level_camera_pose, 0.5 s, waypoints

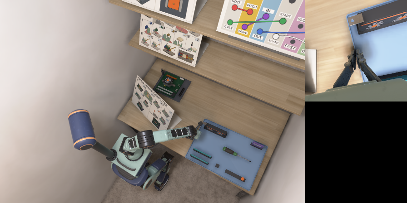R -13 1771 532, 14 96 23, 86 0 -50, 4. Base. Camera 1800, -18 89 42, 98 19 0
R497943383514596523586500450004 B500500500

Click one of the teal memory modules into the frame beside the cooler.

R496943387514596523586500449000
